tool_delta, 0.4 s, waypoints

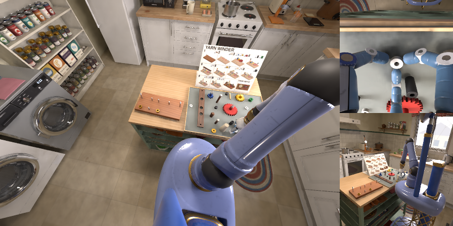R 429 703 266, 0 100 0, -77 1 64, 28, tips 0 -22 133, 19 11 132, -19 11 133. Base. Camera 712, 0 87 50, 100 0 0

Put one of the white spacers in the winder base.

R500500500500500500489t500505500i496498501m505497500 B500500500
